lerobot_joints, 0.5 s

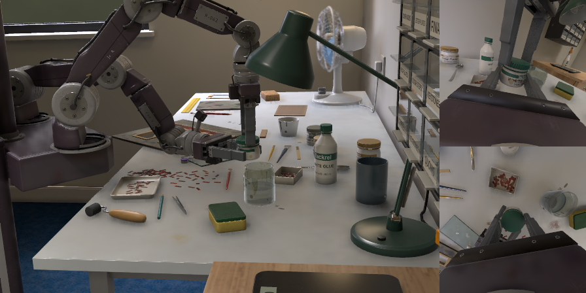R joints 31 31 84 1 64 -1, 424 -401 125, 1 1 -100, -51 -86 -2, 57. L joints -49 76 72 149 62 15, 424 -402 82, 26 -97 0, -97 -26 0, 58. Torso joints 513. Camera -511 -1544 501, 57 78 -26, 80 -60 -4
{"right_j1.pos": 31.0, "right_j2.pos": 31.4, "right_j3.pos": 84.1, "right_j4.pos": 1.0, "right_j5.pos": 64.2, "right_j6.pos": -0.9, "right_grip.pos": 52, "left_j1.pos": -48.6, "left_j2.pos": 75.8, "left_j3.pos": 72.0, "left_j4.pos": 149.4, "left_j5.pos": 61.8, "left_j6.pos": 15.5, "left_grip.pos": 53, "t1.pos": 513.1}

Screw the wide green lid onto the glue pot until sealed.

{"right_j1.pos": 30.9, "right_j2.pos": 31.6, "right_j3.pos": 84.2, "right_j4.pos": 0.9, "right_j5.pos": 64.1, "right_j6.pos": 61.9, "right_grip.pos": 43, "left_j1.pos": -48.7, "left_j2.pos": 75.6, "left_j3.pos": 72.1, "left_j4.pos": 149.5, "left_j5.pos": 61.4, "left_j6.pos": 15.8, "left_grip.pos": 44, "t1.pos": 513.1}
